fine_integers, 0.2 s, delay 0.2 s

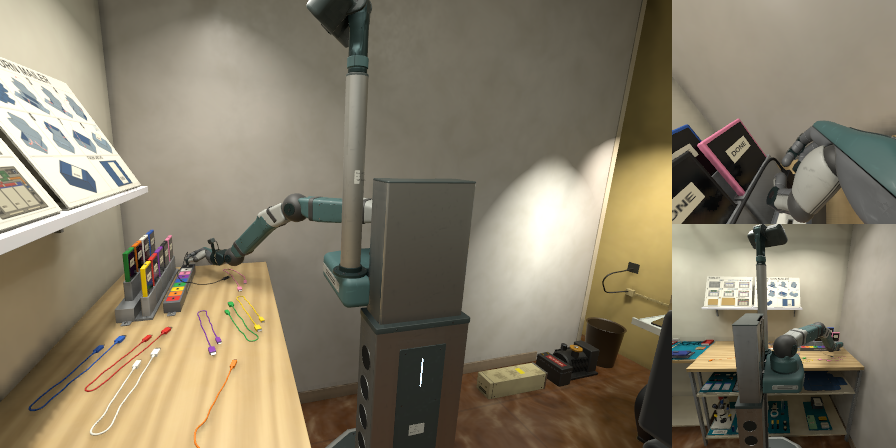R 583 676 67, 4 96 -27, 100 -3 3, 5, tips 18 33 107, 18 61 108, 6 44 74. Base. Camera -829 431 501, 94 -27 -20, -27 -96 3
58338,67564,6722,-14248,-14049,-11116,456,1754,3276,10675,1794,6091,10816,632,4373,7405,0,0,0

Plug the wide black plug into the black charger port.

58327,67555,6702,-14265,-14042,-11128,10,1748,3150,10683,1867,5234,10847,628,4394,7472,8,0,-4
